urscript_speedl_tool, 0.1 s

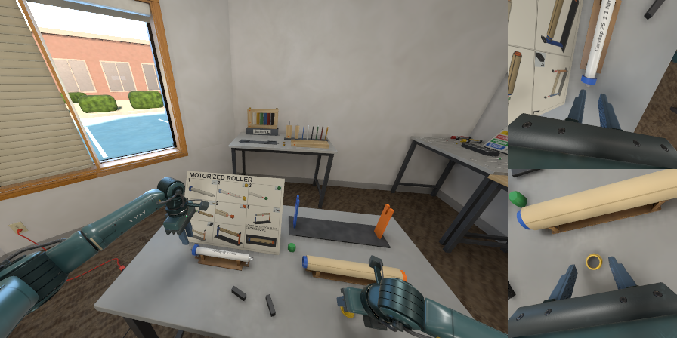R 278 552 250, 4 92 40, 99 2 -14, 58. L -237 493 428, 6 100 -1, -14 0 -99, 24. Base. Camera 608, 0 45 89, 100 0 0

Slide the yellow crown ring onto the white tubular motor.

speedl(in_tool([-0.001, 0.001, 0.004, 0.00, 0.00, 0.00]), a=5) # right
rq_move(120) # right
speedl(in_tool([-0.006, -0.018, 0.029, 0.02, -0.12, 0.07]), a=5) # left
rq_move(200) # left
set_base([0.000, 0.000, 0.00])
